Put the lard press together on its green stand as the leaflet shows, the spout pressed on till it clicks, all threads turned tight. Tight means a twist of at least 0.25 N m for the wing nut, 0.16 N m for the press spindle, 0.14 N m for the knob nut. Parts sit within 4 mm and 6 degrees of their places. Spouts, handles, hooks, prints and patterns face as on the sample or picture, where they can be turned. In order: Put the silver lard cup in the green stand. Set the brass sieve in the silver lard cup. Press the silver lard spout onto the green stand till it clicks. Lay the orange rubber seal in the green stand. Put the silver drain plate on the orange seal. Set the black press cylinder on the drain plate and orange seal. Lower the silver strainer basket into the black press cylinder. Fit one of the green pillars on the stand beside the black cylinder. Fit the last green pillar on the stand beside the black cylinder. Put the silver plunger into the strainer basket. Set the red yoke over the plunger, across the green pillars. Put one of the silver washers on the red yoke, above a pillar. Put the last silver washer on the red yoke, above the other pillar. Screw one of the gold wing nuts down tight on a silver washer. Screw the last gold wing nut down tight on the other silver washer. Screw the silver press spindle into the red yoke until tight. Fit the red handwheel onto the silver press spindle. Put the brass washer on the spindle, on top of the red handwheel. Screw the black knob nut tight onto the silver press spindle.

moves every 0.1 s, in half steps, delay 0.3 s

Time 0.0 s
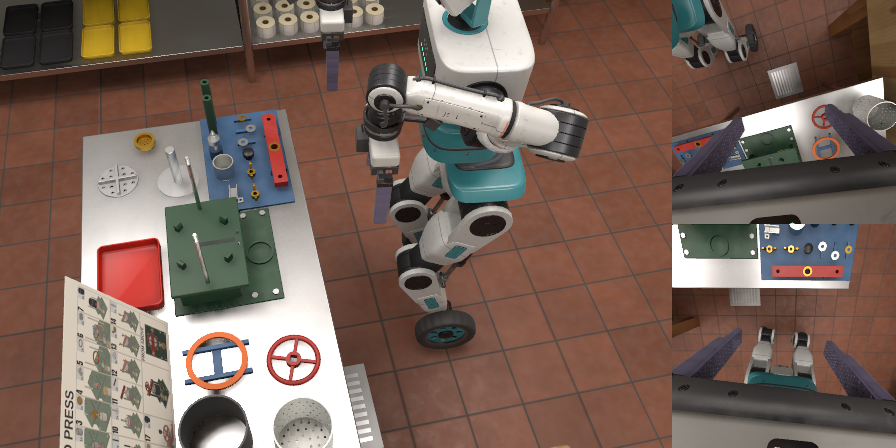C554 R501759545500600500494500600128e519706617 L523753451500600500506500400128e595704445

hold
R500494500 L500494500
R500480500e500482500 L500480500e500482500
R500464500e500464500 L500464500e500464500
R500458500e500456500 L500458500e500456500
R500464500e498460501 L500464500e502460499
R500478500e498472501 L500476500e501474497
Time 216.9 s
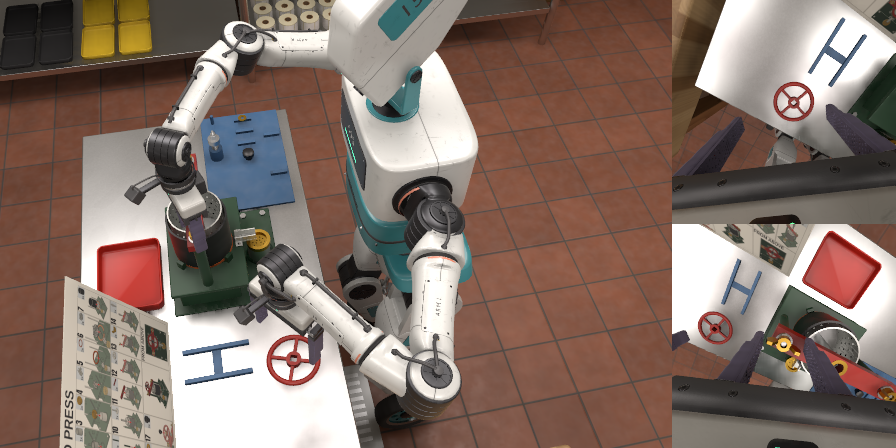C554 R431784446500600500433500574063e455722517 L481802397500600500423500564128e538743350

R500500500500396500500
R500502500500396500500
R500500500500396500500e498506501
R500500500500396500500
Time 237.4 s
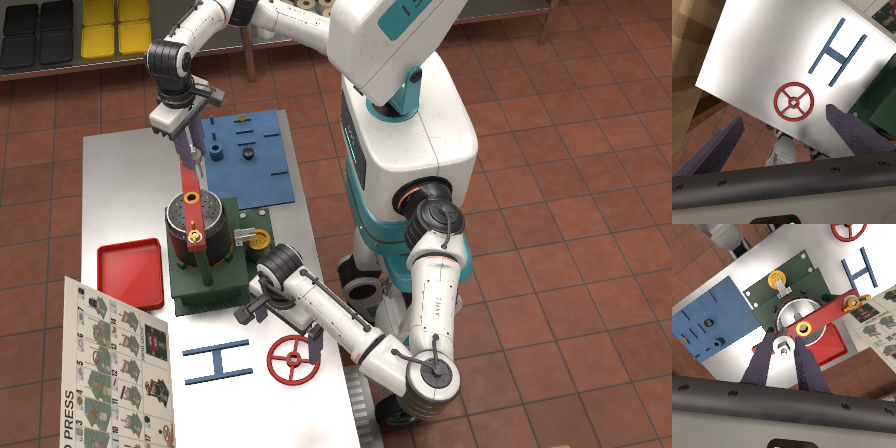C554 R429763477501600500452501412031e452717543 L481802397500600500423500564128e538743350

R497524499
hold
hold
hold
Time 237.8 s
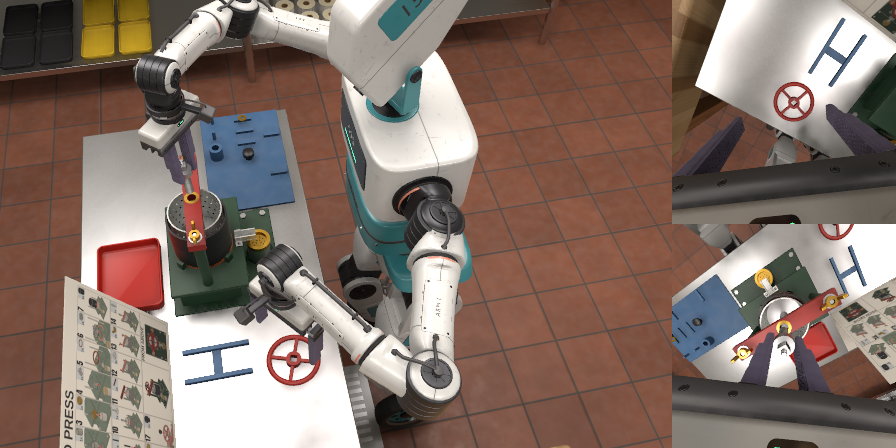C554 R427767472500600500452500412031e451719540 L481801397500600500423500564128e538743350

R503506501
R503514501
R503516501
R500512500
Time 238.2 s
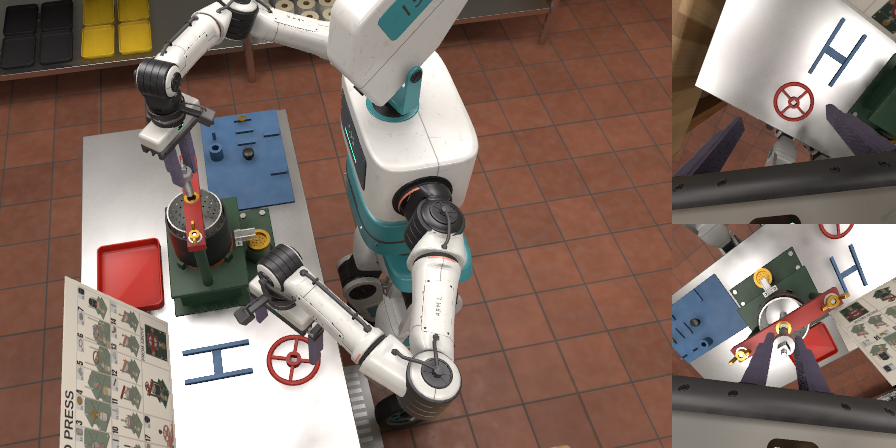C554 R427768472500600500452500412031e451720540 L481801397500600500423500564128e538743350

R500506500
hold
hold
R500502500500526500500
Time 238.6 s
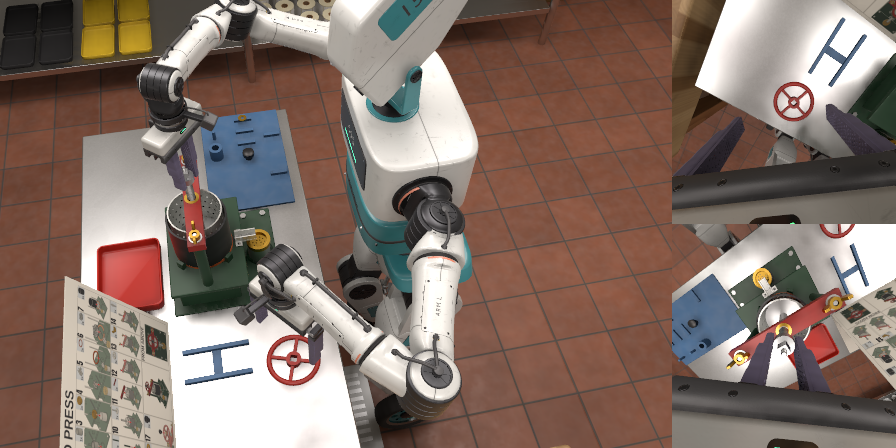C554 R427771472500600499452499412031e450721541 L481801397500600500423500564128e539743350

R500502500500554500500e504492505
R500502500500578500500
R500502500500594500500e505484498
R500502500500600500500
R499502498500602500500
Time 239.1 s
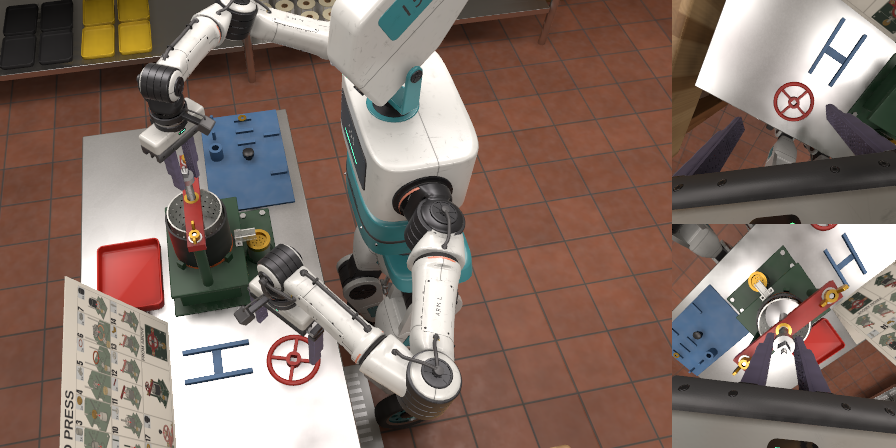C554 R427771472500600499430499428031e451720541 L481802397500600500423500564128e538743350

R499502498500602500500e506486499
R499502498500602500500
R499502498500604500500e508484499
R499502498500604500500
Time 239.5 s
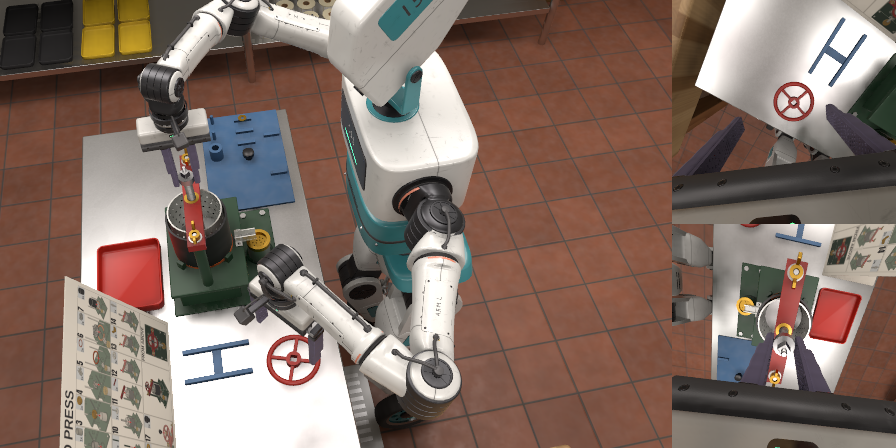C554 R427771471499600500400499496031e452716541 L481801397500600500423500564128e538743350

R499502498500602500500e509484496
R499502498500602500500
R497502499500602500500e509482496
R497502499500602500500
